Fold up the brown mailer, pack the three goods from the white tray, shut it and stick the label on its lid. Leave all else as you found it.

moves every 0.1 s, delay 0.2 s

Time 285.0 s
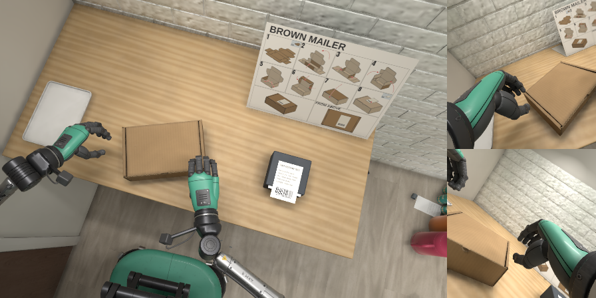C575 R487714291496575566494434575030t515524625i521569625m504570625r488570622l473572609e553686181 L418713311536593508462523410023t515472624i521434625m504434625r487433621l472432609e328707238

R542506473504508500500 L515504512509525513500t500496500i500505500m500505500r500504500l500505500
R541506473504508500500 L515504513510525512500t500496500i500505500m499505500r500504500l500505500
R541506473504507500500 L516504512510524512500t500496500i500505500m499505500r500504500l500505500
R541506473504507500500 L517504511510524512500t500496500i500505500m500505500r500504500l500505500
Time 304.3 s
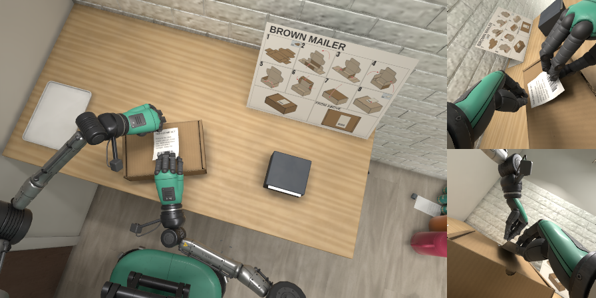C575 R458725304493550586496413550000t515543624i521553625m503555625r488554621l473553609e534706207 L453725325507598521405513470000t515458624i521449626m505450625r487449621l472447609e364703258

L501512500
L501509500
L500509500500501500500t501494498i499505498m500501499
L500510500t502488496i499508497m500503499
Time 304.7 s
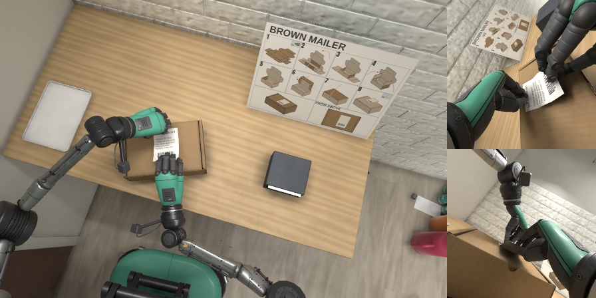C575 R458726303493550586496413550000t515542624i521553625m503555625r488554621l473553609e535706208 L454729325507597522406514470000t515458624i521448626m505450625r487449621l472447609e364705257

Rt501509497m501497499l500499500 Lt503482492i499511495m500505497
Lt503482492
L499510500t503483493m500504498
Lt503481492i498511495m500505498
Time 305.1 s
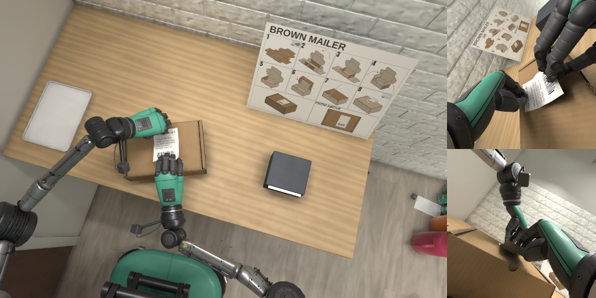C575 R458726303493550586496413550000t515542624i521553625m504555625r488554621l473552609e534706207 L454730325508597522405514471000t514456623i521450625m504451625r487449621l472447609e364706257

Lt503486494i499510496r500505500l500504500
Rt500507498i500494498m500498499 Lt502492497i499507498m500504499
Rt500502499i500498499m500499499 Lt502496499i500505499m500503500
Rt500499500i500501500m500501500l500501500 Li499504498m501500499r501497500l500497500
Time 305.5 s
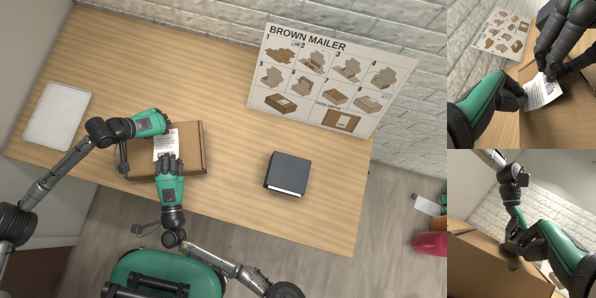C575 R458726303493550586496413550000t515542624i521553625m504554625r488554621l473552609e534706207 L454730325508597522405515471000t514456623i521450625m504451625r487452621l472450610e364706257

Rt500498500m500502500r500502500l500502500 Lt502497500i500503499m501500499
Rt500498500i500502500m500503500r500503500l500503500
Rt500498500i500503500m500503500r500503500l500503500 Lt503494498i499505498m500503499r500499500
Rt500493500i500506500m500506500r500506500l500506500 Li499505498m500503499
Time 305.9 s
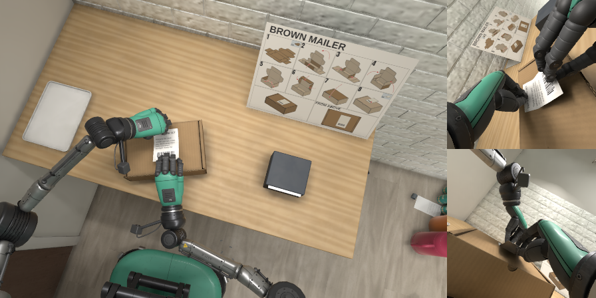C575 R458726303493550586496413550000t515540624i521554625m504556625r488555621l473553609e535706207 L454730325508597522405514471000t513456624i521449626m504449626r488450621l472448609e364706257

Rt500491500i500506501r500505501l499510500
Rt500491500m500503501r499504501 Lt503494498i499505498m500503498
Rt500494500r499502501l500505500 Lt503493498i499505498
Ri500501500 Lt503491497i499506497
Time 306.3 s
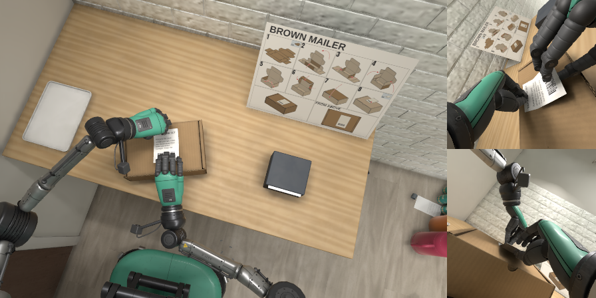C575 R458726303493550586496413550016t515531624i521561626m504562625r488561621l472563609e534706207 L454730325508597522405514471000t513456623i521450625m504450626r488449621l472447610e364706257

R500500499r500501500 L499509501t503490496i500507497m501503498
R500500497 Lt503489496m501504498
R501501493t500501500 Lt504488495i499507497
R501501489t500502500 Lt503490496i499506498m500503499
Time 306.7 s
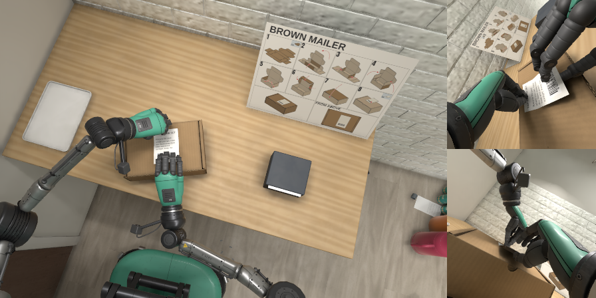C575 R458726303493550586496413550020t515527625i521562626m504562625r487563622l473565609e535706207 L454730325508597522405514471000t513455623i522451625m504449625r488449621l472447610e364706257

R502500486t500503499
R502500484t499503499 Lt504486495i499508497m500505498
R503500483500500500500 Lt503487496
R503499484t500501500 Lt503489496i499507497m501504498
